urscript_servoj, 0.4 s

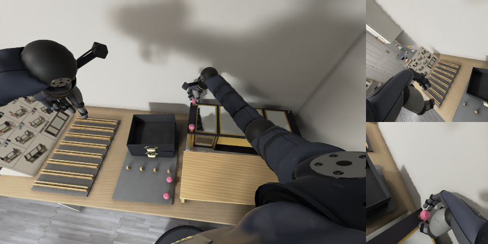R joints 39 27 -20 60 32 -63 3, 664 -359 204, -11 -1 -99, 99 -1 -11, 36, tips 15 22 124, 24 73 126, 6 73 125, -10 40 64, -21 39 58. L joints 99 28 -92 110 63 -103 107, 530 100 475, 0 0 -100, -87 -50 0, 29, tips 15 -25 124, 24 -68 125, 7 -69 125, -10 -40 66, -21 -39 60. Torso joints 922. Base. Head -25 52. Camera 118 -33 827, 56 -26 -79, -43 -90 0
servoj([0.6829, 0.4792, -0.3480, 1.0539, 0.5543, -1.1079, 0.0474]) # right
rq_move(160) # right
set_thumb([0.015, 0.022, 0.124]) # right
set_index([0.024, 0.073, 0.126]) # right
set_middle([0.006, 0.073, 0.125]) # right
set_ring([-0.010, 0.040, 0.064]) # right
set_little([-0.021, 0.039, 0.058]) # right
servoj([1.7277, 0.4945, -1.6013, 1.9160, 1.1071, -1.7917, 1.8743]) # left
rq_move(179) # left
set_thumb([0.015, -0.025, 0.124]) # left
set_index([0.024, -0.068, 0.125]) # left
set_middle([0.007, -0.069, 0.125]) # left
set_ring([-0.010, -0.040, 0.066]) # left
set_little([-0.021, -0.039, 0.060]) # left
set_torso([0.922])
set_base([0.000, 0.000, 0.0000])
set_head([-0.4425, 0.9069])

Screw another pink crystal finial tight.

servoj([0.8712, 0.4881, -0.4129, 0.6927, 1.0622, -1.1658, -0.9671]) # right
rq_move(188) # right
set_thumb([0.015, 0.029, 0.124]) # right
set_index([0.024, 0.064, 0.126]) # right
set_middle([0.007, 0.065, 0.125]) # right
set_ring([-0.010, 0.040, 0.066]) # right
set_little([-0.021, 0.039, 0.059]) # right
servoj([1.7265, 0.4960, -1.6025, 1.9165, 1.1055, -1.7903, 1.8740]) # left
rq_move(178) # left
set_index([0.023, -0.068, 0.125]) # left
set_middle([0.006, -0.068, 0.125]) # left
set_ring([-0.010, -0.040, 0.065]) # left
set_base([0.000, 0.000, -0.0005])
